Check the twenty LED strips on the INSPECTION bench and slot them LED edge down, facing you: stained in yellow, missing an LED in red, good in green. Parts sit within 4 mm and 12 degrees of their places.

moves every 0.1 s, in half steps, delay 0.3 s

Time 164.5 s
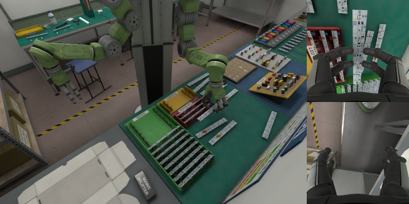C548 R381650401500600500578500438126t518426647i518574647m482574647r482426647e438610447 L570668381515597483561478424019t518518630i518483630m482483630r482517631e545626464

L401500450480500486500
L399500454477500486500t500497499i500507497
L398502457476500484500
L399502461476502484500
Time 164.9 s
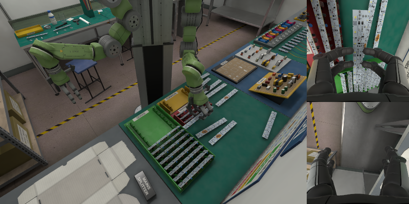C548 R381650401500600500578500438126t518426647i518574647m482574647r482426647e438610447 L551668369524593471557463427019t518518630i518483630m482483630r482517631e546627462

L398502464475502482500
L396502465474502481500
L396504468474500481500
L412516474476500484500
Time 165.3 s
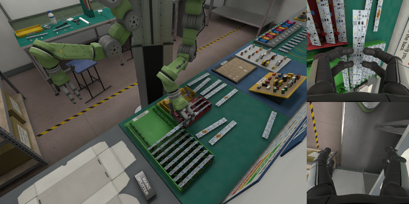C548 R381650401500600500578500438126t518426647i518574647m482574647r482426647e438610447 L530668360535583457552445435019t518518630i518483630m482483630r482517631e544629456

L436532483484502489500
L464540491491502494500
L487536498
L501524502498500501500
